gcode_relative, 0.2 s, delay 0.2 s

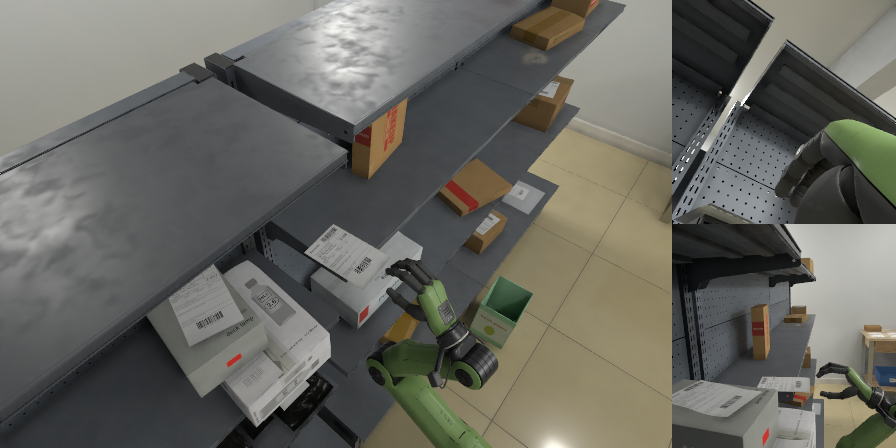R 287 -482 86, 66 -72 -20, 0 -27 96, 40, tips 15 19 124, 21 74 125, 4 74 125, -12 75 122. Camera 431 1 819, -4 -66 -75, -100 7 0

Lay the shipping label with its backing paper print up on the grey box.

G91 G1 X8.3 Y-9.2 Z1.1 A2.5 B0.6 C1.5 S40.1
